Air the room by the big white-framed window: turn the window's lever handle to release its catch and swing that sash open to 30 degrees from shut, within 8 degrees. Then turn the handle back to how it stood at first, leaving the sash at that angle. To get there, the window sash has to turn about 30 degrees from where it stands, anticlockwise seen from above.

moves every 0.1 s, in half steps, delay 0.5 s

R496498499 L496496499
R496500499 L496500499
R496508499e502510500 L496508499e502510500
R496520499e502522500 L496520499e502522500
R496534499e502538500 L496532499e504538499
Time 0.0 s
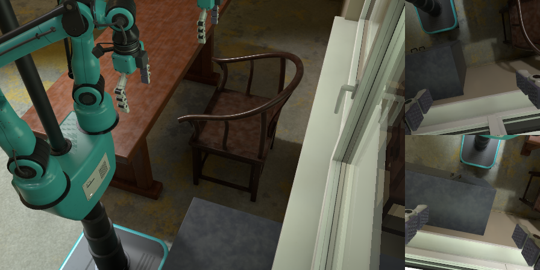C547 R452683453500600500533500594116e352651443 L502689542500600500533500594116e400652529

R496546499e502548500 L498544498e502550500
R496558499e500556500 L498556498e500556500
R498566498e498558500 L498566498e498558500
R498564498e500558500 L496564499e498558500
R496558499e500558500 L496558499e500558500
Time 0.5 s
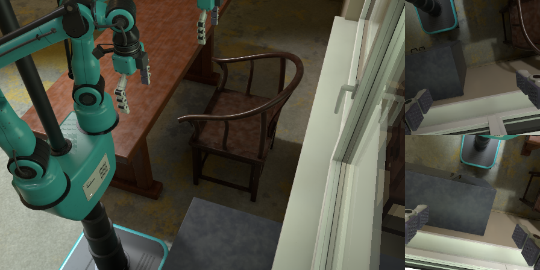C547 R452684453500600500533500594116e351652443 L502690542500600500533500594116e400653529

R496554499e502558500 L496554499e502558500
R496556499e502558500 L496554499e502558500
R496558499e502558500 L496556499e502558500
R498556498e502558500 L496554499e502558500
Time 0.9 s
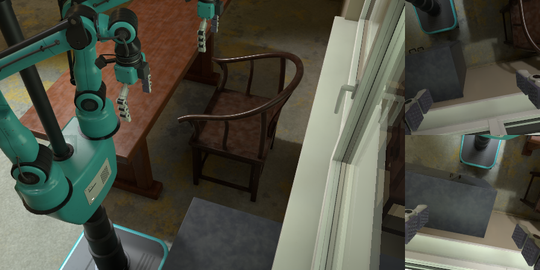C547 R452693453500600500533500594116e351660443 L502699542500600500533500594116e400660529

R496556499e502558500 L496556499e502558500
R496552499e504558501 L496552499e502558500
R496554499e502558500 L498554498e502558500
R496554499e502558500 L498554498e502558500
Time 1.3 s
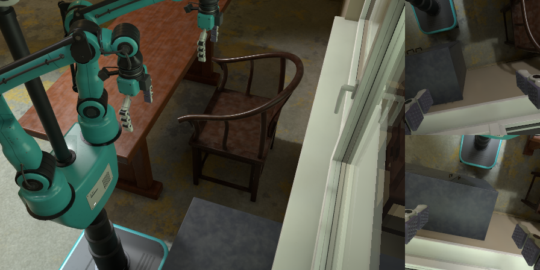C547 R452703453500600500533500594116e351672443 L502710542500600500533500594116e399672529

R498556498e502558500 L498556498e502558500
R498556498e502558500 L498554498e502558500
R498554498e502558502 L496552499e502558500
R496554499e502558500 L496552499e502558500
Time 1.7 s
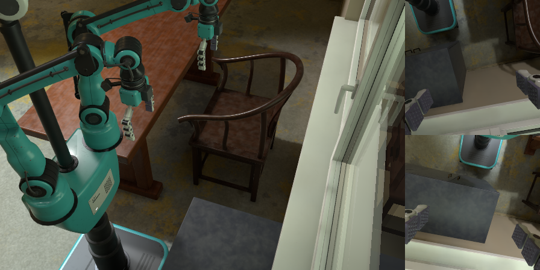C547 R452713453500600500533500594116e351681443 L502719542500600500533500594116e399681529

R496554499e502558500 L496554499e502558500
R496554499e502558500 L496554499e502558500
R496554499e502558500 L496554499e502558500
R498548498e504558501 L498548498e504558501
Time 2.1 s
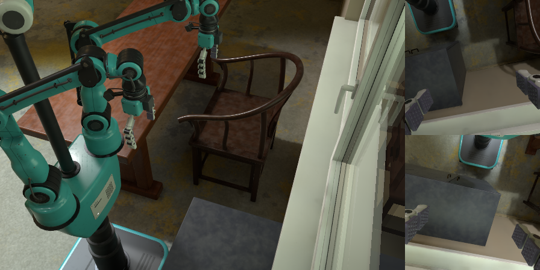C547 R452721453500600500533500594116e351687443 L502727542500600500533500594116e400688529

R498540498e508556500 L498540498e506558501
R498528498e506542501 L498528498e506544501
hold
L496504499
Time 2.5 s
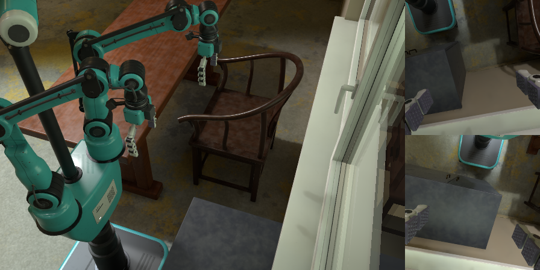C547 R452731453500600500533500594116e351699443 L502737542500600500533500594116e400699529

hold
hold
hold
L502498498500500498497
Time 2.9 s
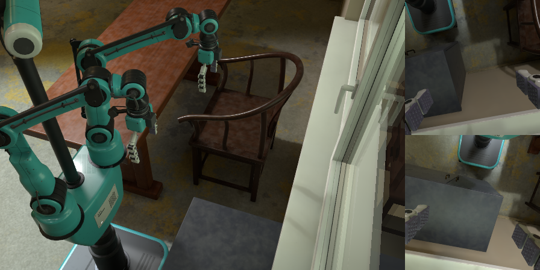C547 R452737452500600500533500594116e352705443 L502743542500600500533500594116e400705529

R496500491500504500500 L519496492498500492500
R494500483500508500500 L544494485495500485492
R492500471500514500500 L575492476491500475500
R492502463500518500500 L600492469489500466495
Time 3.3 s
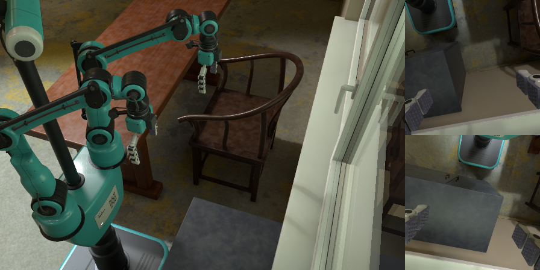C547 R452737452500600500533500594116e352706443 L502744542500600500533500594116e400706529

R492502455500522500500 L619490465485500458500
R492502451500524500500 L633488460484500454494
R491502447500526500500 L640486458483500450500
R491504447500526498500 L644486455483500450494
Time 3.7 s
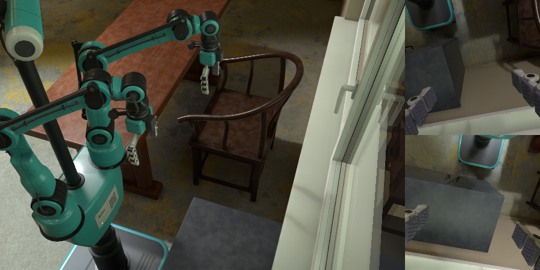C547 R451738451500600500536500593116e351706443 L508744541506600498533500594108e402707530

R493504446500526498500 L644486455483500448500
R491504447498526500500 L644484455483500448494
R491502447498526500500 L644484455483498448500
R491502447498526500500 L644484457481498449495
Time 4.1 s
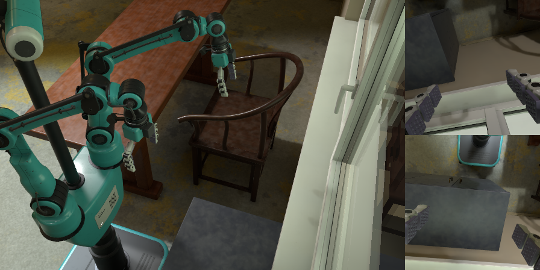C547 R451738443500600500547500588116e350706444 L527743535527596490533500594097e408708530

R491502447500526500500 L644484457481500449500
R491502447500526500500 L644484457481500449494
R491502447500526500500 L642484456483500448500
R491502447498526500500 L640482456483498448496
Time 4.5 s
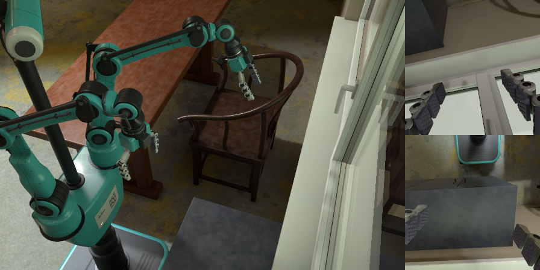C547 R450739436500600500558499581116e349707445 L548741529548586483533500594084e413709530

R492502451498524500500 L633484460483498450500
R492502455498522500500 L621484464484498454500
R492502463500518500500 L600486471488500462500
R494500471500514500500 L577488476490500471500
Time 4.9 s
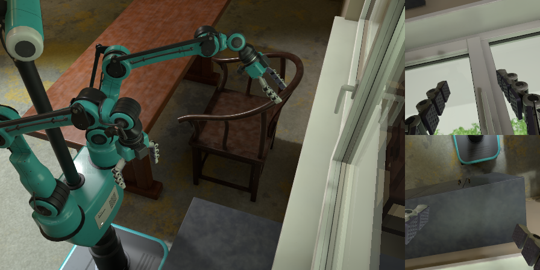C547 R449740427500600501570499571116e349707446 L573739522571566475533500594073e423712530

R494500481500510500500 L546492484494500481500
L523494491498500488497
L505494497499500494500
hold
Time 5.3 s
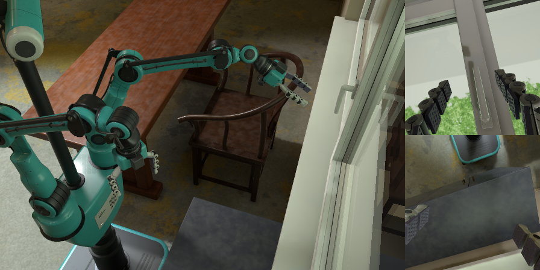C547 R448741420500600500579500562116e350706447 L594737516584545471533500595069e433717530

hold
hold
hold
hold
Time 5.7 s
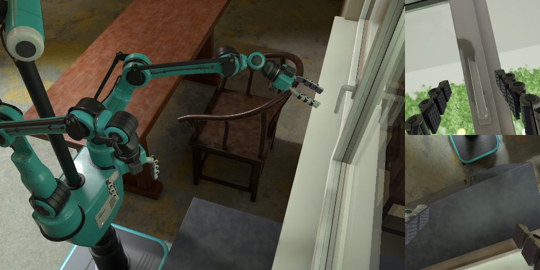C547 R448741418500600501581500558116e350706447 L600737514588538470533500594066e437719530

hold
hold
hold
R496496499 L496494499
R494494499 L493492497
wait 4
R498498498 L523506491500500500496
L548518484500500500489
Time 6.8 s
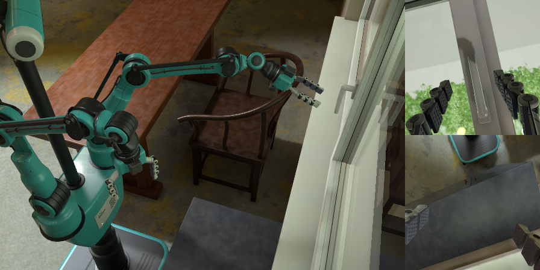C547 R448741418500600500581500558116e350706447 L600737514588537470533500594066e437719530

L572530474
L586538472500500500490
L584538472
L572530474
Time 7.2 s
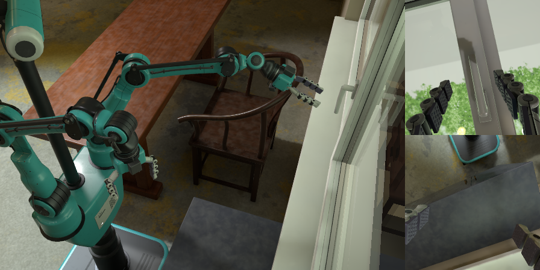C547 R447741418500600500581500558116e350706447 L600737514588537470533500594066e437720530

L551522481
L532512487
L515506493
L505500495500500498497
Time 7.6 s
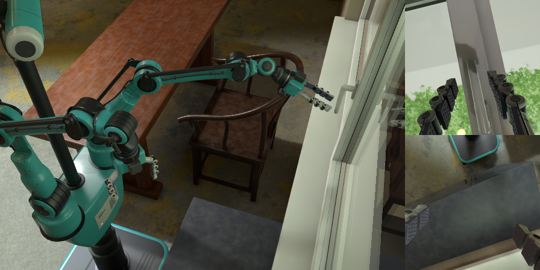C547 R448741417500600500581500558116e350706447 L611741510587538469533500594048e446726529

hold
L498496498500500498460
L498496498500500500460
L496496499500500500463
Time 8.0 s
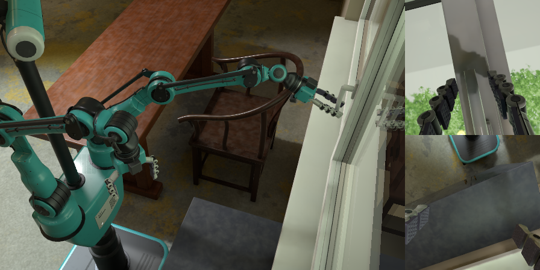C547 R448741418500600500581500558116e350706447 L620746508587538469533500594048e458739528

L496496499
L497496497
L494496491493500504500
L492494483483500506500
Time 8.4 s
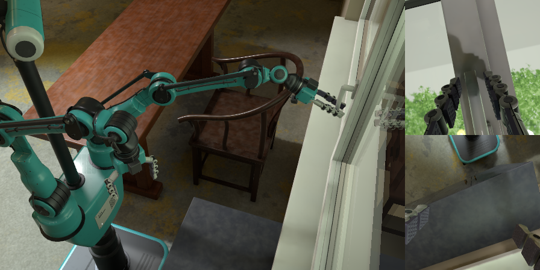C547 R448741418500600500581500558116e350706447 L620746507588537469533500594016e459739528

L488494472470500511500
L483492459456500515500
L479488447447502519500
L476484436443502520500
L474480428441504521500
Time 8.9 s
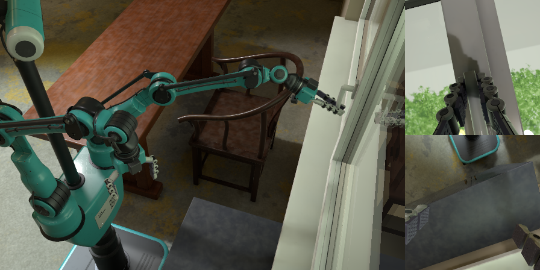C547 R448741418500600500581500558116e350706447 L620746507588537469533501594015e459739528

L474474428441504521500
L473468430441504521500
L474464434443504520500
R493498495 L475460440443502518500
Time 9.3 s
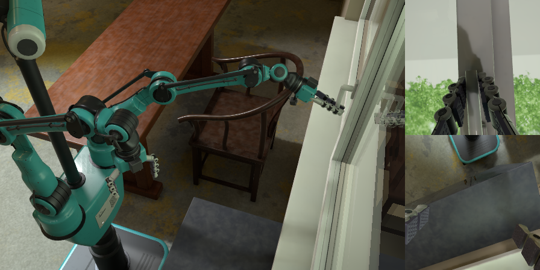C547 R448741419500600500581500558116e350706447 L619746506586536464531520593018e459739528

L476456444443502518500
L479452447443502518500
L479448449443502518500
L480446455444502516500
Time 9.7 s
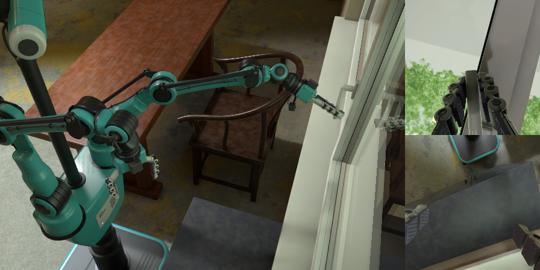C547 R448741418500600500581500558116e350707447 L617744499582533454528548583017e458739528

L483444459444502516500
L484442463444502516500
L485440466442502516500
L486438472443500518500
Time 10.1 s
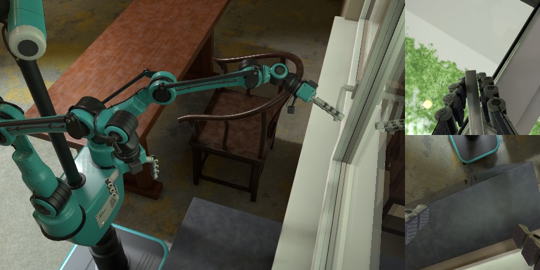C547 R448741418500600500581500558116e350707447 L615740492579527445521572566017e458738527

L489436476443500518500
L490438480446500516500
L491432486450500515500
L494438489457500511500
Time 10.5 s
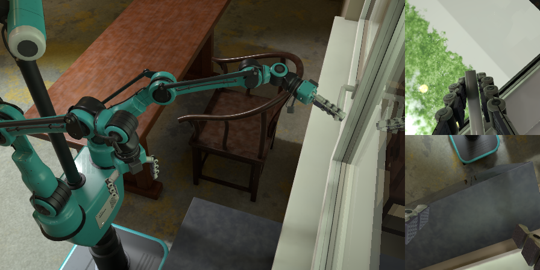C547 R448741418500600500581500558116e350707447 L613733487576518438513590542016e458738527

L494446493463500510500
R493496497 L495458495473500506500
L495466497480500504500
hold
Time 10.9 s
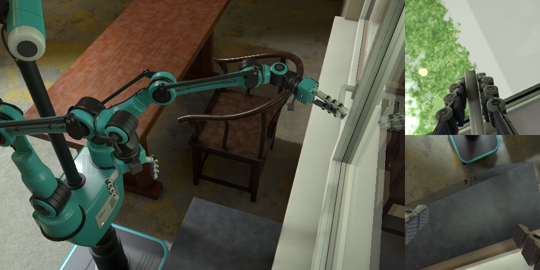C547 R448741418500600500581500558116e350707447 L613727485575509435505598519016e458738527

hold
hold
hold
L486484501498498498500
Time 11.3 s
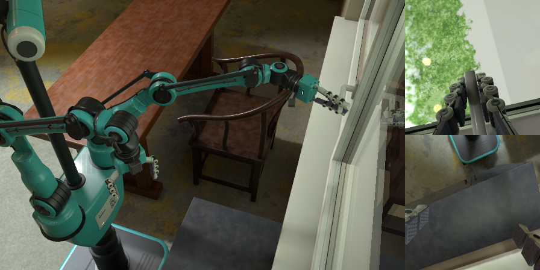C547 R448741418500600500581500558116e350707447 L612722484575502434500600503016e458739527

L473490506500496498500
L450492513500492498500
L425496520500490498500
L397496526498490500500
L378496530498488500500
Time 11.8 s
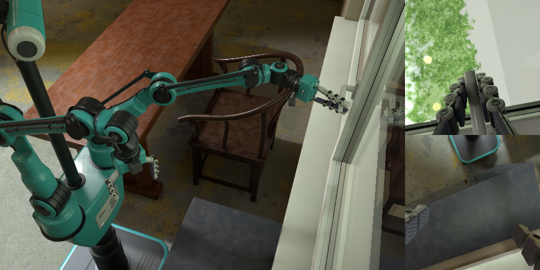C547 R448741418500600500581500558116e350707447 L612722484575501434499600500016e458739527

L367496530498486500500
L361496529498486500500
L358496526498486502500
L358496524498486500500
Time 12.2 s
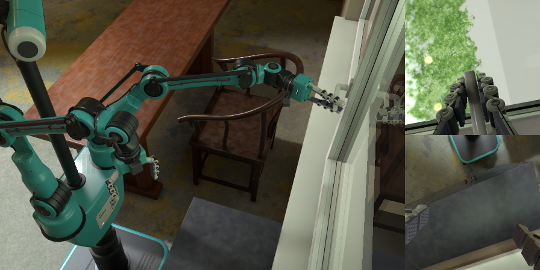C547 R448741417500600500581500558116e350706447 L606722486577500437500600501016e451730528

L355496520498486500500
L355496518498486500500
L352496515498486500500
L351496511498486500500
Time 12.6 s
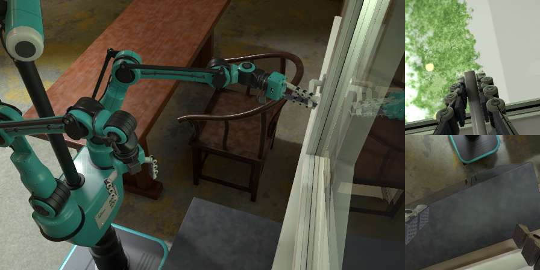C547 R447741417500600500581500558116e350706447 L583722491583500444500600500015e423712528

L353496509498486500500
L352496505498486500500
L353496502498484500500
L352496499498484500500
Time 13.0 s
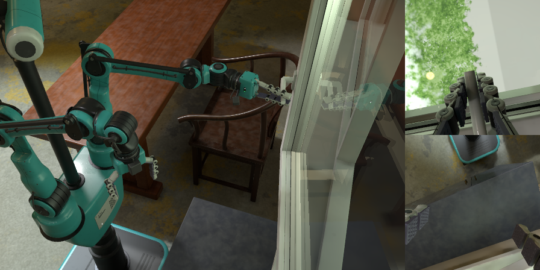C547 R447741417500600500581500558116e350706447 L561722495588500452500600501015e398706528

L352496497498486500500
L353496492498486500500
L352496488498486500500
L356496486498486498500
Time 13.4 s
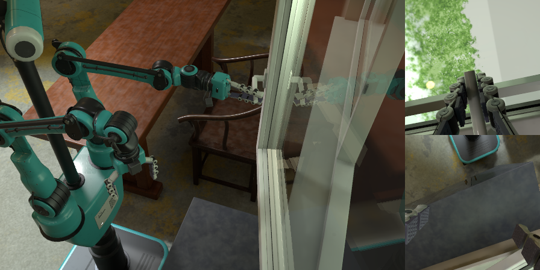C547 R447741417500600500581500558116e350706447 L538722496592500460500600501015e373707529

L362496484498488498500
L372496482498488500500
L388496483498488500500
L404496483498490500500
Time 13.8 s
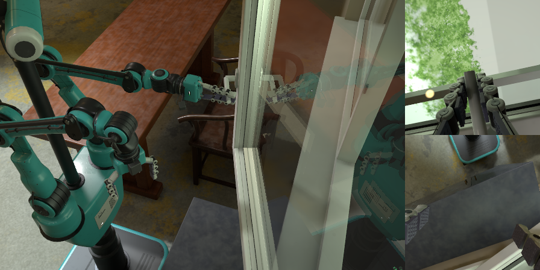C547 R447741417500600500581500558116e350706447 L518721495595501467499600501015e355713534

L428496487
L447496491498494498500
L466496493
L479498496500498500500
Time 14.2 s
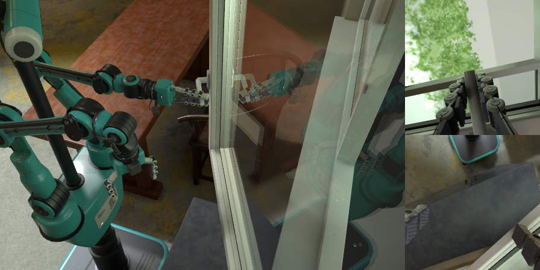C547 R447741417500600501581500558116e351706447 L495721492597501475500600501015e337726549

L489506498509500502500
L494516501519500504500
R498498500 L497530503534500505500
L495544507547500508500
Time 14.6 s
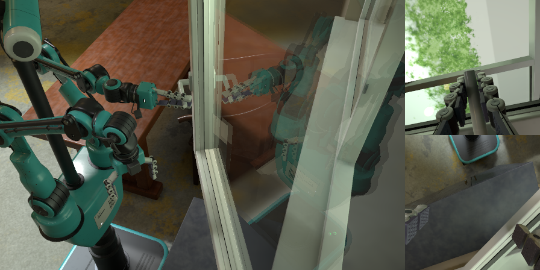C547 R447741417500600501581500558116e351706447 L483721490598501480499600501015e338735568

L496552511553500511500
L497554515555500511500
L498552519556500513500
L497552523554500513500
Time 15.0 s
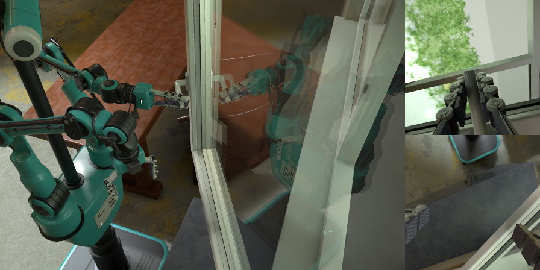C547 R447741417500600500581500558116e351706447 L481722490598502480499600504016e340736573

L495550526554500513500
L494548530556500513500
L493546534556498513500
L494546538556498513500
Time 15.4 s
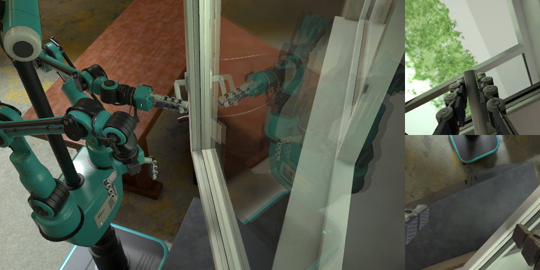C547 R447741417500600500581500558116e351706447 L480728491598511482495595530016e340736573

L492542540556498513500
L493540544556498513500
L492538547555498511500
L490534551556498513500
